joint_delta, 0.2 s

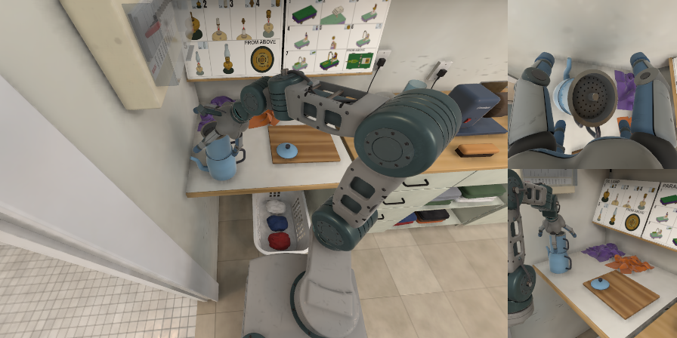R joints 10 -56 -5 116 -11 28 83, 502 336 219, 32 57 -76, 87 -49 0, 160, tips 0 -93 157, 93 0 158, 0 93 157, -94 0 157. Torso joints 595. Base. Camera 14 169 678, 60 5 -80, 8 -100 0

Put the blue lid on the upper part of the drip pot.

R507498476497493526504500t500500500i501500500m500500500r500500500 B500500500
